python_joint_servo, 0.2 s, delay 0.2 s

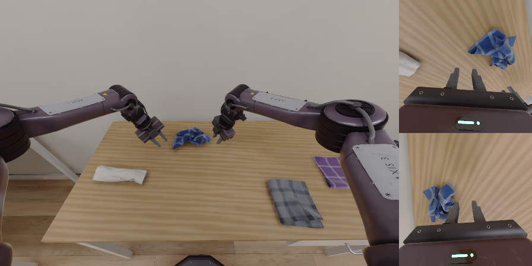R joints 92 19 -108 62 -60 10 18, 645 -88 925, 17 20 -96, -85 -46 -25, 30. L joints 96 37 -111 72 -57 22 -10, 614 181 940, 9 -34 -93, 62 -72 32, 30. Torso joints 765. Base. Head 0 45. Camera 139 1 1478, 70 0 -71, 0 -100 0
right.servo_j([1.605, 0.333, -1.885, 1.090, -1.039, 0.178, 0.312])
right.gripper.move(0.030)
left.servo_j([1.667, 0.638, -1.945, 1.252, -0.989, 0.389, -0.180])
left.gripper.move(0.030)
torso.move(0.765)
base.move(0.000, 0.000, 0.000)
head.move(-0.002, 0.786)

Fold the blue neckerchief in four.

right.servo_j([1.622, 0.183, -1.974, 0.952, -1.061, 0.158, 0.208])
left.servo_j([1.714, 0.573, -2.019, 1.251, -0.977, 0.367, -0.406])
head.move(-0.001, 0.786)
